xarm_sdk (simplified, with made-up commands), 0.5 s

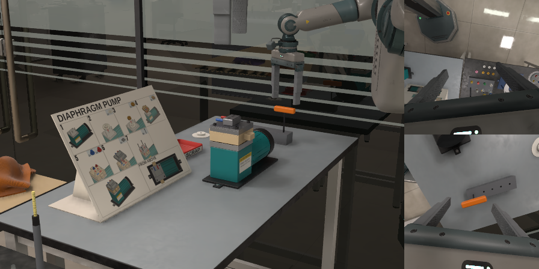R 388 -625 171, 0 0 -100, 70 -72 0, 110. L 377 459 533, 0 0 -100, 0 100 0, 128. Base. Camera 205 1347 640, 23 -93 -30, -97 -24 0
right.set_servo_cartesian([387.9, -624.7, 171.2, -179.9, -0.1, 44.1])
right.set_gripper_position(730)
left.set_servo_cartesian([377.2, 458.7, 533.1, -179.9, -0.1, -179.9])
left.set_gripper_position(850)
base.move(0.0, 0.0, 0.0)

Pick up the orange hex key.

right.set_servo_cartesian([381.3, -640.1, 164.3, -180.3, -0.1, -17.5])
left.set_servo_cartesian([377.4, 458.6, 533.1, -180.0, -0.1, -179.9])
base.move(-0.1, 0.1, 0.0)
